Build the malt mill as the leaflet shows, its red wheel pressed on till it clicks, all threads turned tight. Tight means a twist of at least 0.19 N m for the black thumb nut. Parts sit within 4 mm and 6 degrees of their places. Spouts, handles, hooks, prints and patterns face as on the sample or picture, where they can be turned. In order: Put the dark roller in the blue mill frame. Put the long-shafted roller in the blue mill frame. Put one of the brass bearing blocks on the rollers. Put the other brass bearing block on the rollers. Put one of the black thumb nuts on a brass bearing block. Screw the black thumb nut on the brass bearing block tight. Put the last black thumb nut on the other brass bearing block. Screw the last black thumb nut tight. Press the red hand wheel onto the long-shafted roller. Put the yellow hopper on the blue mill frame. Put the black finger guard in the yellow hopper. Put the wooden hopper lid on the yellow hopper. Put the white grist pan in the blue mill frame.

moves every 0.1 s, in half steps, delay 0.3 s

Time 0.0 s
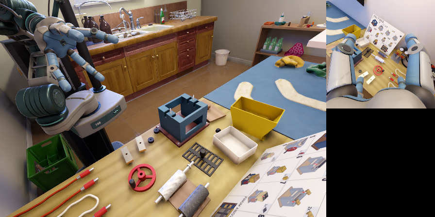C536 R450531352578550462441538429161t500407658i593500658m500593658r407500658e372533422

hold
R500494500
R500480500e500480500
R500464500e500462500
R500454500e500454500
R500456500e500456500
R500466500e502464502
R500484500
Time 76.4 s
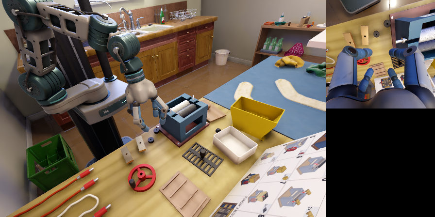C536 R478595357512599490593485465068t500457658i543500657m500543658r457500658e408500381

R464540506509506511500
R476526503
R486516504502500502500
R494506503
hold
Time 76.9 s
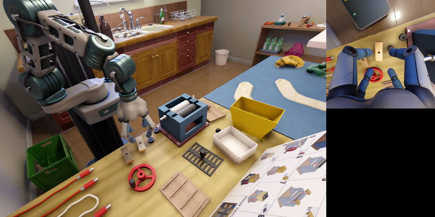C536 R467608358500600499591499458068t500457658i543500657m500543658r457500658e410503378

hold
R498514500e504510502
R498530500e514516498
R498546500e520520496
R500552500502500500500
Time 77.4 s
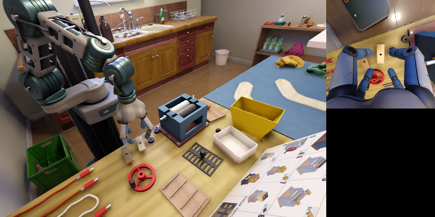C536 R466611359500600500591500458068t500457658i543500657m500543658r457500658e410503378

R500550500
R500540500500500500500
R500526500
R498516500
hold
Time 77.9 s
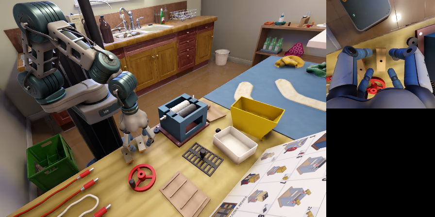C536 R466622359500600501591500458068t500457658i543500657m500543658r457500658e415508376

R500502500
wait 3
Rt500505500i496500501m500494500r505500500
hold
Rt500506500i495500500m500494500r505500500
Rt500506500i494500500m500494500r505500500
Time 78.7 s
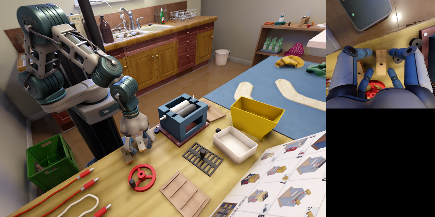C536 R465624359500600500591500458067t500457658i543500657m500543658r457500658e416509376

Rt500505500i494500500m500494500r505500500
Rt500506500i494500500m500494500r505500500
Rt500506500i494500500m500494500r505500500
Rt500506500i494500500m500494500r505500500
Rt500501500i499500500m500494500r505500500
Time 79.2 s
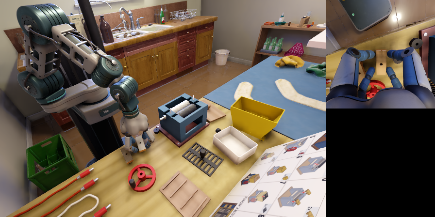C536 R465624359500600500591500458048t500467658i534500658m500533658r465500658e416509376

Rt500504498i494500498m500494498r505500498
Rt500510496i486500494m500486494r513500495
Rt500515493i477500490m500478489r521500490
R500496500t500516493i476500489m500477488r523500489
R500486500m500478489r522500490
R502470500t500514494
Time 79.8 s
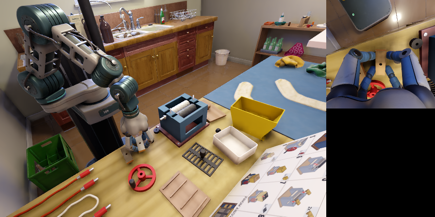C536 R465624359500600500591500458039t500471657i531500657m500529658r469500657e416509376

R504452502r521500491
R513434509500498500500i478500490
R526418515500494500500
R537410522500490500500
R543406525500490500500e493486513
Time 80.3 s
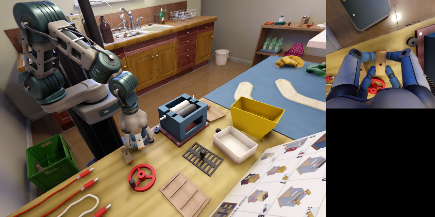C536 R467614359500600500591500459038t500472657i530500657m500528657r470500657e412505377

R548406529500490502500
R552410532500488502500
R560420535500488500500
R569430538500488500500
R578442545500490500500
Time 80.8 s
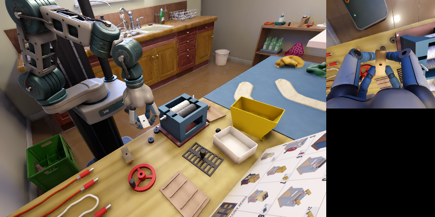C536 R476592365500600500594500467038t500472657i530500657m500528657r470500657e412501380

R586458550500490500500
R591474554500488500500
R593488556500488500500e586532510
R595498555500488498500
R593504556500488498500
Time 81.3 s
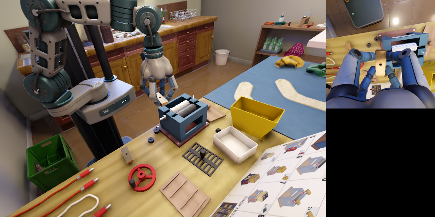C536 R499576378499600500597501478038t500472657i530500657m500528657r470500657e428503380

R589514552500490498500
R580526547500492500500
R560538535500492498500
R535546522
R513540509
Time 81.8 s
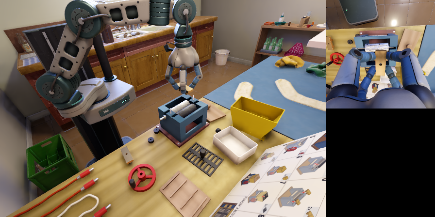C536 R522579392499600500599501487038t500472657i530500657m500528657r470500657e451512384

R504528502
R500516500
hold
hold
hold
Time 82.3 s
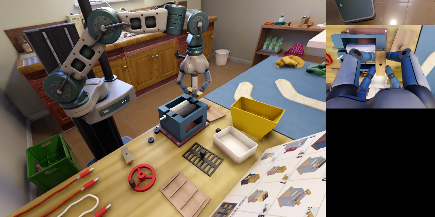C536 R528588395500600500599500489038t500472657i530500657m500528657r470500657e456516386

hold
R500500500500498500500
R498502500502496502500
R498506502502494502500
R498508502
R496510502502496500500
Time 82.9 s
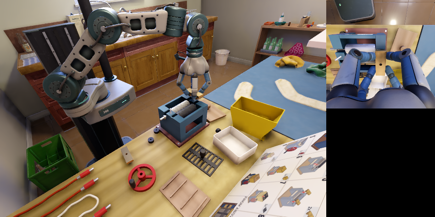C536 R527589395500600500600500491038t500472657i530500657m500528657r470500657e456516385

R498510500e498508496
R500510498e500512498
R500510500
R498510500
R500512500
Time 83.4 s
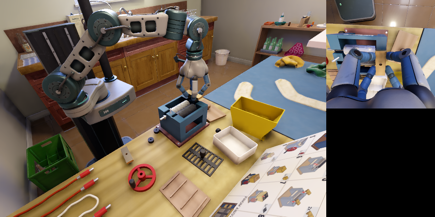C536 R527592395499600502600501493038t500472657i530500657m500528657r470500657e456518385

R500512498i478499490r521499491
R500510500i478499490r521499491
R498510500i478499490r521499491
R500510500i478499490r521499491
R500512500i478499490r521499491
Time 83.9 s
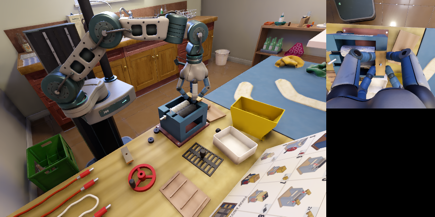C536 R527595395499600502600501493038t500472657i530500657m500528657r470500657e457518385

R500498500i477499490r521499491
Ri477499489m501478489r520499491
Ri477499490m501478489r521499491
Ri478499490m501478489r521499491
Ri478499490m501478489r521499491
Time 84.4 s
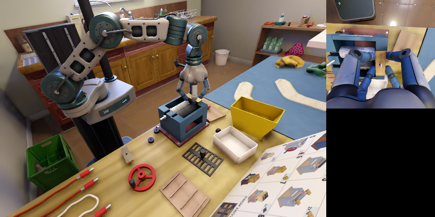C536 R527596395499600501600501493038t500472657i530500657m500528657r470500657e457519385

Ri478499490m501478489r521499491
Rt500513495i479499490m501479490r520499491
Rt500506498i489499496m500490496r510499497
Rt500499500i501500500m500501500r499500500
R500498500t500498500i502500500m500502500r498500500
R500496500t500496500i504500500m500504500r496500500
R500492500t500490500i510500500m500511500r490500500
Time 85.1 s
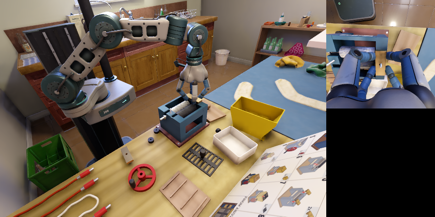C536 R527596395499600502600501493041t500470657i531500657m500530657r469500657e457519385

R500486500t500488500i511500500m500512500r489500500
R497474494t500492500i507500500m500508500r493500500
R494456487500498498500t500498500i502500500m500503500r498500500
R486452465497492494500
R475462442495482489500i499500500m500499500
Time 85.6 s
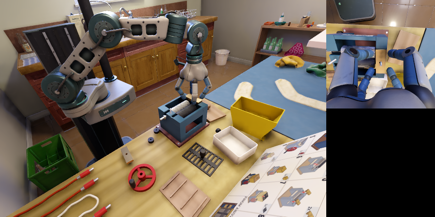C536 R527592395499600502600501493064t500458657i542500658m500541658r458500657e456518385

R467474427492474485500
R465478426490470483500
R464482430486470484500
R460486434484470484500
R454488435482468486500
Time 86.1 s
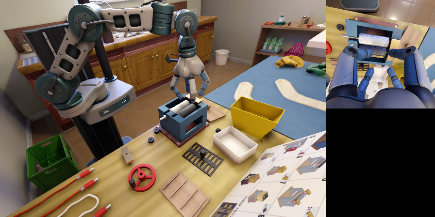C536 R520583379512599497598489514063t500459657i541500657m500541658r459500657e442510381

R450490437481468488500e428480500
R445492440481468492500
R437494443479468496500
R433498445480466502500
R428502448483466508500
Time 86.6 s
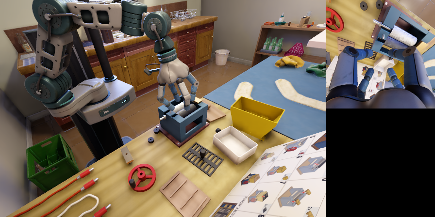C536 R509580363524596487590483541063t500459657i541500657m500541658r459500657e423503380

R424510454487468512500
R423518461490468515500
R426528468494466519500
R429536476498466520500
R431540482502468520500
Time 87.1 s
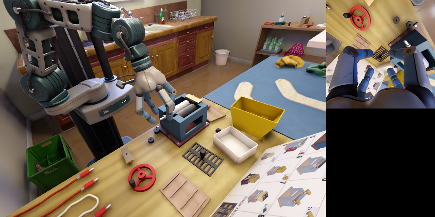C536 R489582350523595481573495568063t500459657i541500657m500541658r459500657e408498380

R434544486504468520500
R436548489508468519500e493510491
R439550491510468519500
R439550495510470517500
R443550497510470515500
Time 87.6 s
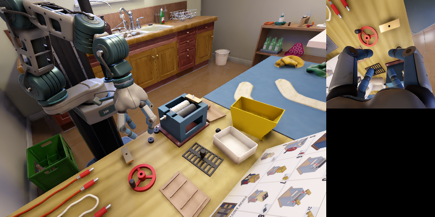C536 R469594346510599490547504588063t500459657i541500657m500541658r459500657e403498378

R447548498509476511500
R453542497507484507500
R466530498504492504500
R478520499
R488510499
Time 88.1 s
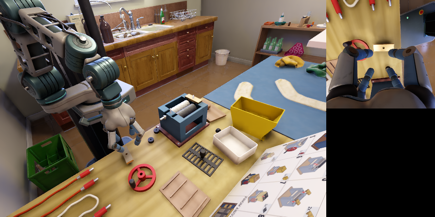C536 R455606345501600499526501596063t500459657i541500657m500541658r459500657e403500375

R496504500500500502500
hold
hold
hold
hold
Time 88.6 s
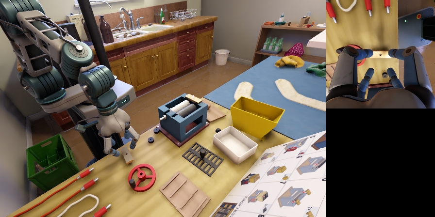C536 R453608345500600500526500597063t500459657i541500657m500541658r459500657e403501374

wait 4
R502514500
R502530500
R502546502500500498500
R500552502
R500548500
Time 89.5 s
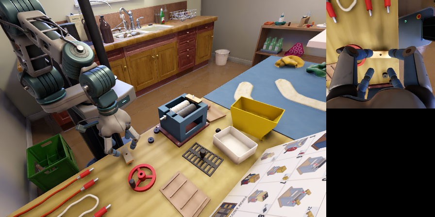C536 R453610345499600500526500597063t500459657i541500657m500541658r459500657e404502373

R500540500e517520492
R500528500e510516497
R498516500
R500506500
hold
